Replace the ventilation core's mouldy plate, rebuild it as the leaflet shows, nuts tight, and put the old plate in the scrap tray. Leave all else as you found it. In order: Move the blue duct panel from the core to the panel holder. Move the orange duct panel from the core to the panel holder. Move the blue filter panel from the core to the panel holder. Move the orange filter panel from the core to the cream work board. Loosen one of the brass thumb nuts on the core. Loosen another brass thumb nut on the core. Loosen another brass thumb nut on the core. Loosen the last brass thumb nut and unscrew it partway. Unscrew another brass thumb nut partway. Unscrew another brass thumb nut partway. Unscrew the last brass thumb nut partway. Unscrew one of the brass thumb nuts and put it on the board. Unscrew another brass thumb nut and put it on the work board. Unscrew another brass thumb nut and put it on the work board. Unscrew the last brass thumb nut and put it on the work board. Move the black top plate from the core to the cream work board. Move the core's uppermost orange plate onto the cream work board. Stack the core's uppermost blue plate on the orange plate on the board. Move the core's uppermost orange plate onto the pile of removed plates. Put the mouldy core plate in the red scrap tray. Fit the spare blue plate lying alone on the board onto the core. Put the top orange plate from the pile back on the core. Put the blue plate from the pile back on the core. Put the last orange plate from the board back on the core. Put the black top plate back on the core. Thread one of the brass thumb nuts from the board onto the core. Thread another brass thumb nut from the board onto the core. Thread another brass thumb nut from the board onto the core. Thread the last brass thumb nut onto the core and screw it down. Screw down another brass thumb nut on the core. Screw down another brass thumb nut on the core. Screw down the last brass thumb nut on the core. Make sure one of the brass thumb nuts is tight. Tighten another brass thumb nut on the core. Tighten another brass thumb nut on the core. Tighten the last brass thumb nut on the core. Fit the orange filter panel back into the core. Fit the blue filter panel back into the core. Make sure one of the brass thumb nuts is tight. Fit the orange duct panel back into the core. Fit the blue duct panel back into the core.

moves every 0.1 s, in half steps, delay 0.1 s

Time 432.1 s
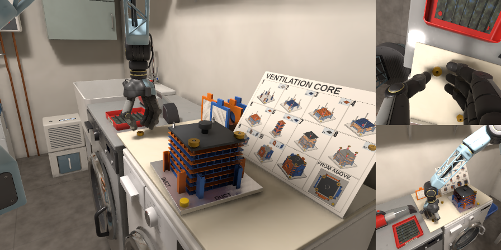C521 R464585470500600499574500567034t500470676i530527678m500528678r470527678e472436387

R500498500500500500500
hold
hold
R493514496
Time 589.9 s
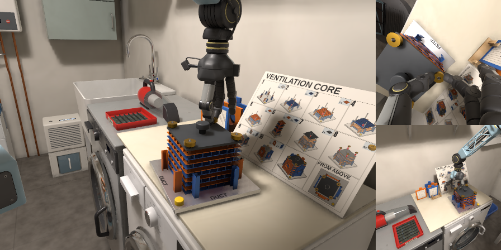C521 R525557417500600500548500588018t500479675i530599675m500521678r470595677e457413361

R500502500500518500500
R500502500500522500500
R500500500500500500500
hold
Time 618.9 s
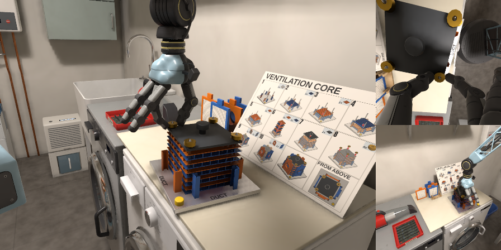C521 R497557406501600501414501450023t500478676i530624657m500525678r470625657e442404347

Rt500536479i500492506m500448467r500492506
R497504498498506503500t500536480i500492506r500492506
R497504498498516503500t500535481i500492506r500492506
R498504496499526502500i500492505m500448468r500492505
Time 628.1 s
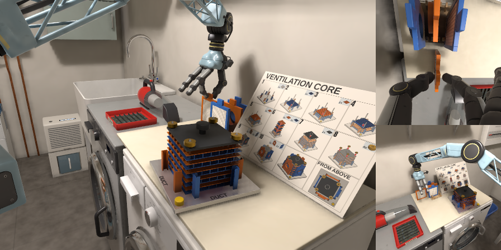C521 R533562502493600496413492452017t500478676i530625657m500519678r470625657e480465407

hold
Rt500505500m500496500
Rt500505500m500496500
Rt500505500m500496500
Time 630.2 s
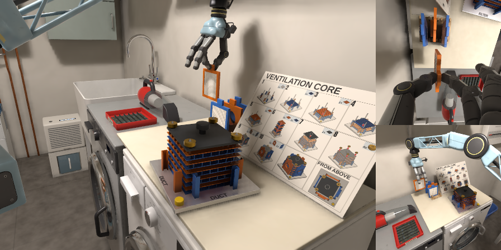C521 R533530502493600497413493452003t500487675i530595676m500513677r470596676e476458406

R499460486
R501472470500502500500
R504480449
R503484430500504500500
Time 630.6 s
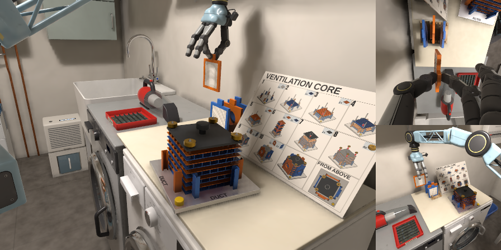C521 R533520499493600497412493452003t500487675i530595676m500513677r470595676e475454404

R502490413
R504494401499504502500e484424419
R507498393499504502500
R505500392499504502500
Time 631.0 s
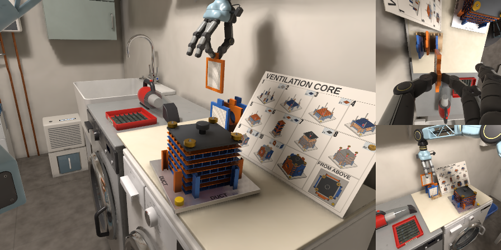C521 R534518481494600497411493454003t500487675i530595676m500513677r470595676e473438388

R505506392500504500500
R504510394500504500500
R504516394499504502500
R506520395499504502500
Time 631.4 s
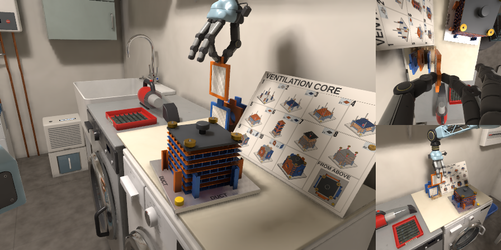C521 R535520458494600498410493457003t500487675i530595676m500513677r470595676e469425371

R506522395499504502500
R506522395499504502500
R505524396497504501500
R505524396498506499500
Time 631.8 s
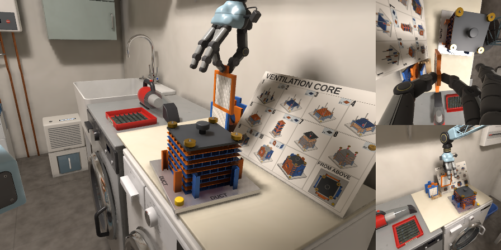C521 R536525435493600498409493460003t500487675i530595676m500513677r470595676e465417358

R503524403
R503522411499504502500
R504524426499504502500
R503528439
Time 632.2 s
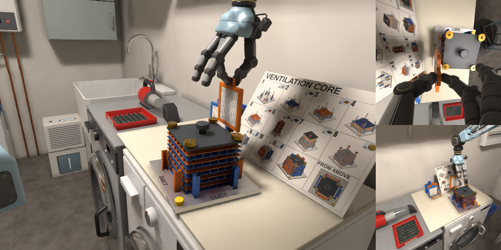C521 R537530414493600498407493463003t500487675i530595676m500513677r470595676e461412349

R501530454
R501530470500502500500
R502530485
R500528496
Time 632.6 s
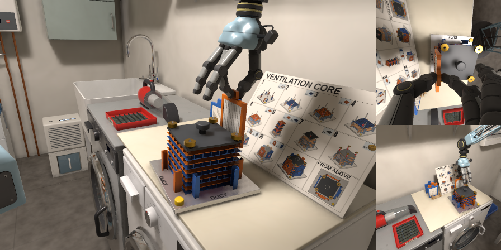C521 R538536404493600498407492464003t500487675i530595676m500513677r470595676e461412345

R500518500
hold
hold
hold
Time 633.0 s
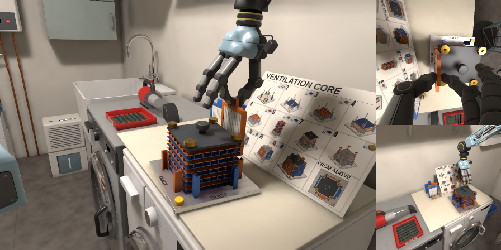C521 R538540404493600498407492465003t500487675i530595676m500513677r470595676e463413345

R500502504497500501500
R499506506497498501500
R499510506499498502500
R500510500
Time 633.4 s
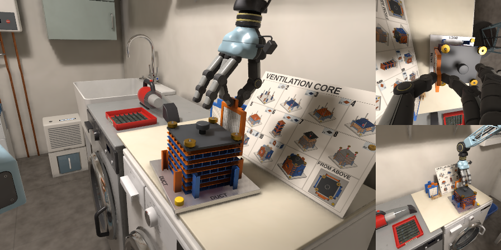C521 R538541405492600497407491464003t500487675i530595676m500513677r470595676e463413346

R501508498
R500510500
R500510500
R500512500
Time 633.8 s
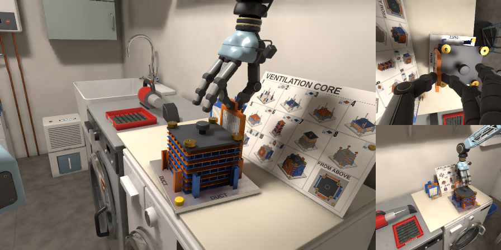C521 R538544405492600497407491464003t500487675i530595676m500513677r470595676e465414347

R500510500
R500510500
R500510500
R500510500
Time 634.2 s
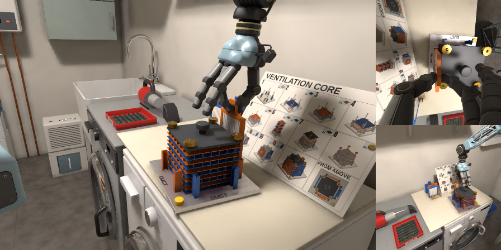C521 R538546405492600497407491464003t500487675i530595676m500513677r470595676e466415347

R500506500
hold
hold
R500516500
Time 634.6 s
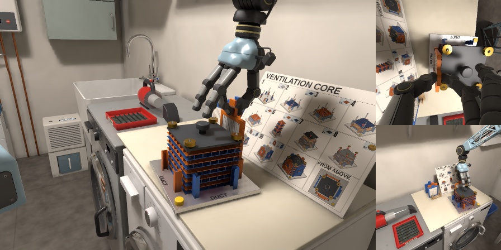C521 R538547405492600497407491464003t500487675i530595676m500513677r470595676e466415347

R500532500
R500540500
R500538500
R500534500
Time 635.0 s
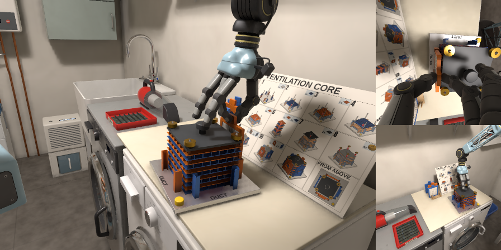C521 R538554404491600497407491464003t500487675i530595676m500513677r470595676e469417348

R500526500t500520491m500467482
R498514499
hold
hold
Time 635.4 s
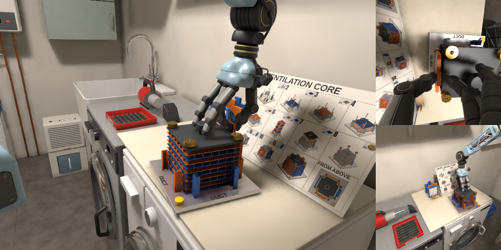C521 R538558404492600497407491464003t500487675i530595676m500513677r470595676e472419349

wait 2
Rt500518491m500470484
Rt500508497m500486494
Rt500499500m500499500
Rm500501500
hold
Rt500500499m500501500
Rt500499499m500502500
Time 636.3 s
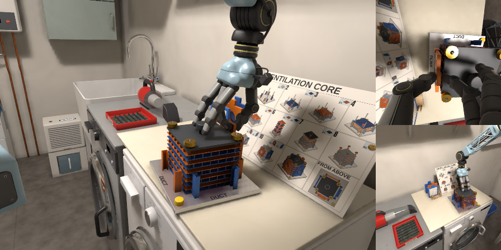C521 R538558404492600497407491464007t500484675i530595676m500514677r470595676e471419349

Rt500497499m500505500
Rt500497500m500506500
Rt500497500m500506501
Rt500499500m500506501
R500488500
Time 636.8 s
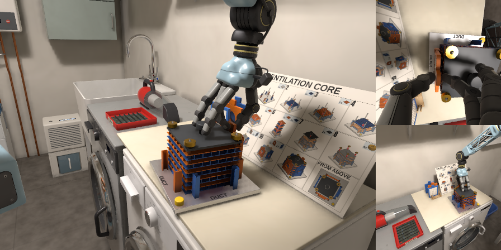C521 R538558404492600497407491464013t500481675i530595676m500518676r470595676e471419349

R500468500m500504501
R499456502t500499500i500511494m500500501r500511494
R500454504t500498501i500517491m500498501r500519490
R502464517i500523486r500523486
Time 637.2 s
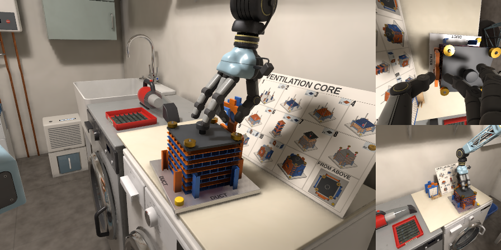C521 R537551405492600497407491464017t500480675i530600674m500521678r470600674e469417348

R502474533500498500500i500516489r500516489
R501484554500496500500i500511492
R501488570500496500500i500505496r500505496
R504492585500496500500i500505496r500505496
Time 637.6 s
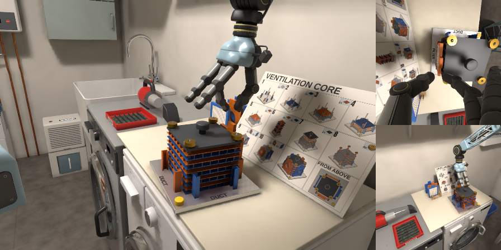C521 R538546413492600497408491462017t500479676i530619662m500519678r470619662e468417350

R505494595500494500500i500504496r500505496e517526554
R504498601501494498500e517530558
R503500603501494498500i500503497r500502498
R502502600501494498500i500503497
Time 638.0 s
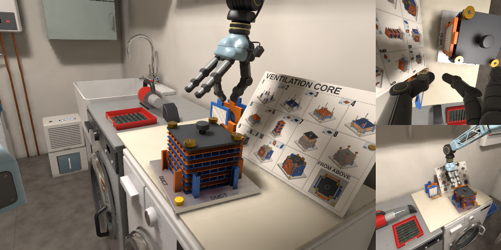C521 R538545434492600496409491459017t500479676i530621661m500519678r470624658e472422361

R505504600501494498500
R502506596501496498500
R503508590501496498500i500503497
R503510578501496498500
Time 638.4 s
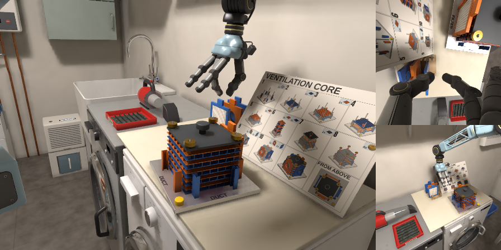C521 R539546455493600496411492456017t500479676i530620661m500519678r470625657e476431373

R504512569501496498500i500503497
R501514558501496498500i500503497
R501516547i500503497
R500518528i500506494
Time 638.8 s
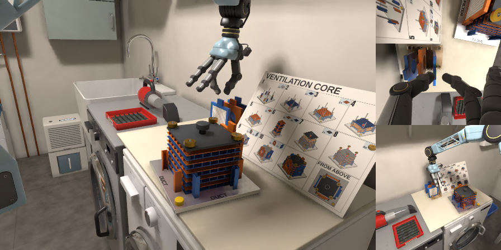C521 R539549469493600496412492453017t500479676i530618663m500519678r470625657e479440383

R501524510
R499518502503498499500
R500508500
hold
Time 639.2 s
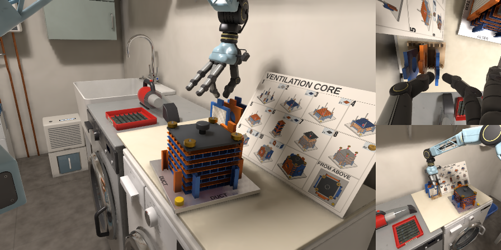C521 R540553472494600496413493452017t500479676i530619662m500519678r470625657e481443386

hold
R498516499
R498530499
R500534500
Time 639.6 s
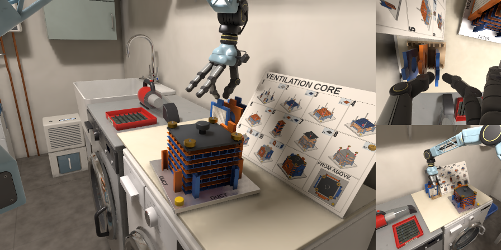C521 R539555471494600497413493452017t500479676i530619662m500519678r470625657e481444386

R500526500500498500500
R498514499
R500504500500500500500
hold
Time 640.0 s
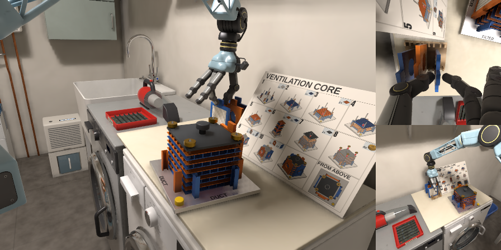C521 R539560472494600496413493451017t500479676i530619662m500519678r470625657e482446387

hold
Rt500502500m500498500
Rt500505500m500495500
hold
Rt500505500m500495500
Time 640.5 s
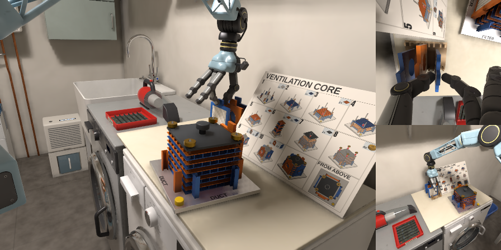C521 R539560472494600496413493451011t500482676i530619662m500516678r470625657e482446387

Rt500505500m500495500
Rt500501500m500499500
Rt500508496i500504497m500487494r500497503
Rt500516492i500501500m500474486r500493506
Rt500521489i500496503m500467481r500493506
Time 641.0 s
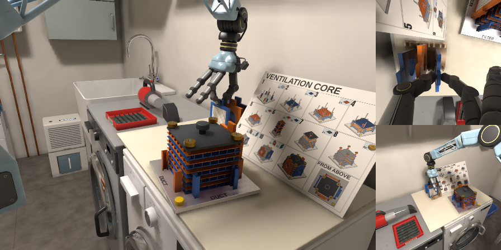C521 R539560472494600496413493451006t500484676i530619662m500514678r470624657e482446387

Ri500492506m500468482r500492506
Rt500520490i500492506r500492506
Ri500496503r500492506
Ri500499501r500492505
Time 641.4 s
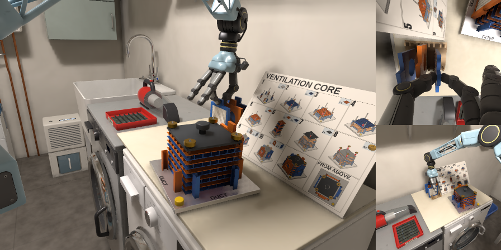C521 R539560472494600496413493451003t500486675i530610669m500513677r470615665e482446387

Rr500492505
R498496499i500499500r500493504
R498478499r500492504
R500460500i500499501
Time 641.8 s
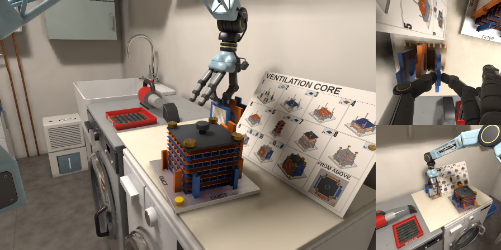C521 R539560472494600496413493451003t500486675i530608670m500513677r470605671e482446387

R501448498500504500500i500495503r500494503
R499448497500514500500r500494503
R496454491500538500500i500498501
R490460485500564500500i500498501
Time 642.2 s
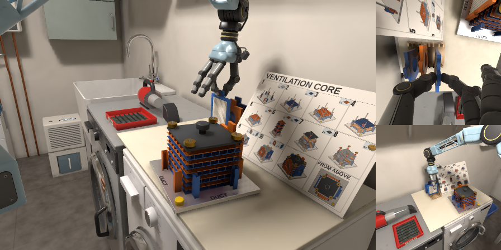C521 R539550471494600497411493456003t500486675i530604673m500513677r470598675e480442385

R486464476499580502500
R484462472499590502500
R482462467500594500500i500498501
R481466466500594500500
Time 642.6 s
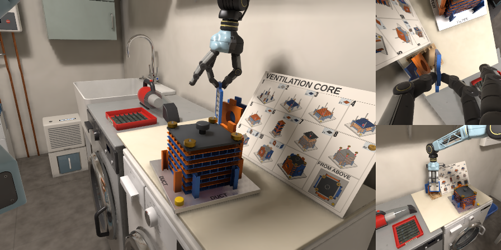C521 R537542467493600501401493510003t500486675i530602673m500513677r470595676e473433382

R479468465499592502500
R479468465499592502500i500498501e444456489
R480468463499592502500
R479468465500590500500
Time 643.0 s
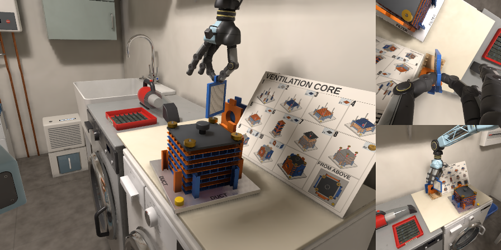C521 R533535459495600505431493572003t500486675i530601674m500513677r470595676e462423378

R481472466498588499500
R481472466497588501500
R480470467499588502500
R480470467500588500500
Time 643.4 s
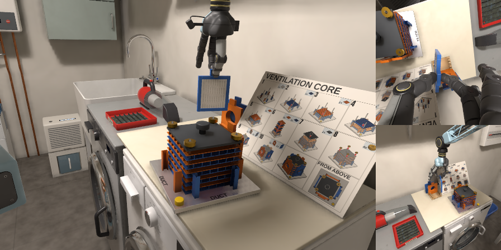C521 R528529452499600507491493599003t500486675i530600675m500513677r470595676e450415375

R480472467500586500500
R480474467499584502500
R481476468499582502500
R480478467498580499500
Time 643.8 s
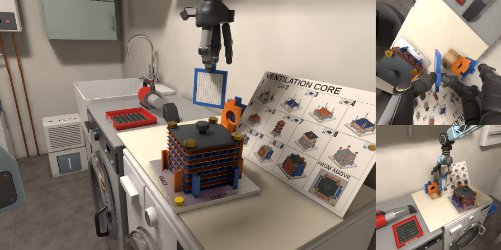C521 R524523445504600506553493585003t500486675i530600675m500513677r470595676e440410372

R478480466498580499500
R479482465499582502500
R480488463499582502500
R480490463498582499500
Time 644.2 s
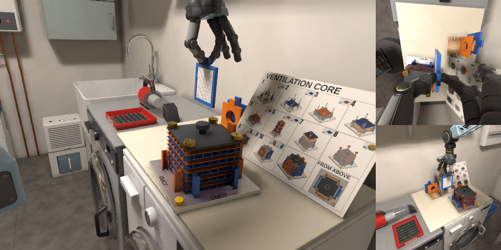C521 R520518437507600503592493539003t500486675i530600675m500513677r470595676e431406369

R477494464498582499500
R477496464499582502500
R478502462499582502500
R478504462500584500500
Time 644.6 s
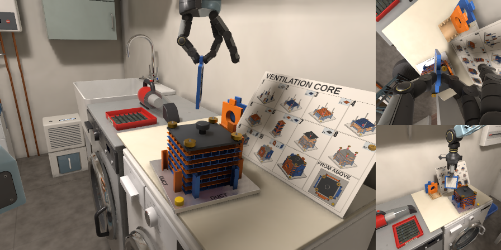C521 R515517429507600498597493479003t500486675i530600675m500513677r470595676e425403366

R478506462500584500500
R478510462499586502500e479496500
R481516466497582501500
R486524476497564501500
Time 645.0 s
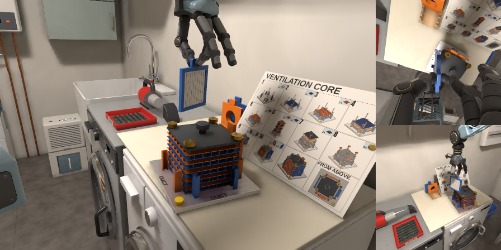C521 R511518421505600495566493425003t500486675i530600675m500513677r470595676e421402364

R494532487500544500500
R500550496500522500500
R500562500
R499562502
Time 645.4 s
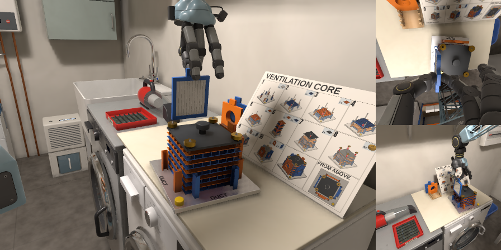C521 R509526417502600493535493407003t500486675i530600675m500513677r470595676e420403367

R498556499
R501542498
R501532498
R500516500
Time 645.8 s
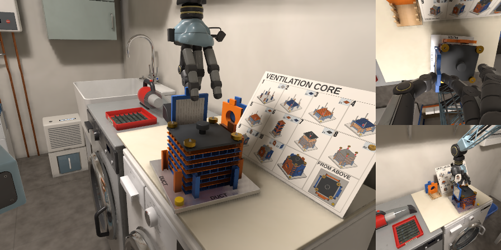C521 R509538417502600493536492407003t500486675i530600675m500513677r470595676e423406373

hold
hold
hold
R500500500
